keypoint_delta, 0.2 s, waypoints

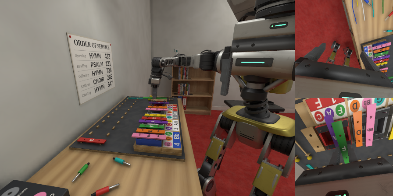R 40 234 803, -10 100 2, -18 0 -98, 23. L 205 66 228, 0 100 0, -74 0 67, 110. Base. Camera 351, -1 29 96, 100 3 0

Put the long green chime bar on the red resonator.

R518512486497501477506501522 L500500500 B500500500
